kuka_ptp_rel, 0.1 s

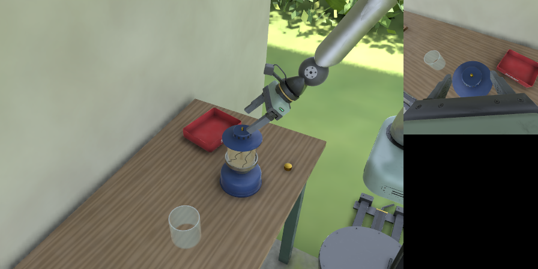R joints -15 12 21 132 37 -12 -36, 470 284 273, 62 36 -70, 51 -86 0, 84. Torso joints 580. Base. Camera 117 1059 940, 43 -63 -65, -85 -53 -5

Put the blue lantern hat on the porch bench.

PTP_REL {A1 0.07, A2 2.11, A3 0.46, A4 -0.40, A5 -0.94, A6 -2.15, A7 0.69}
